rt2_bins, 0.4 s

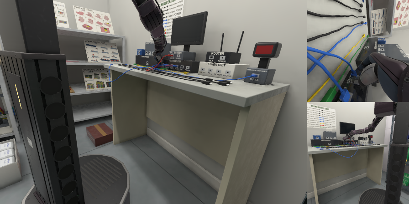R 638 -61 892, 60 -20 -77, 32 95 0, 5, tips 13 26 105, 13 49 106, 6 38 53, -8 36 47, -19 35 43. Base. Camera -288 -626 939, 79 52 -31, 56 -82 6

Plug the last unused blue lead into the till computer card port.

0 129 128 127 128 128 128 229 128 104 137 124 150 138 128 128 128 128 128 128 128 128 128 128 128 128
